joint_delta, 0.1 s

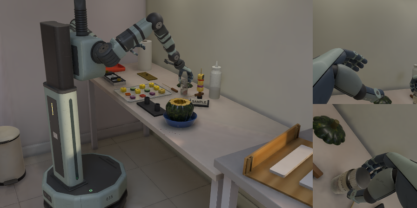R joints 130 20 10 97 18 6 -9, 591 -282 89, 0 0 -100, 98 -19 0, 52, tips 13 7 104, 18 72 105, 4 72 105, -10 66 102. L joints 112 48 36 121 -43 17 -46, 516 49 239, 23 -90 -36, -85 0 -52, 62, tips 12 -2 104, 18 -77 105, 3 -76 105, -10 -77 102. Torso joints 595. Base. Camera -942 -1620 747, 64 67 -37, 72 -69 1

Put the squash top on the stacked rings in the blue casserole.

R500500500500500500500505t499497500i500502500m500502500r500508500 L500500500500500500500501t500500500i500500500m500500499r500500500 B500500500
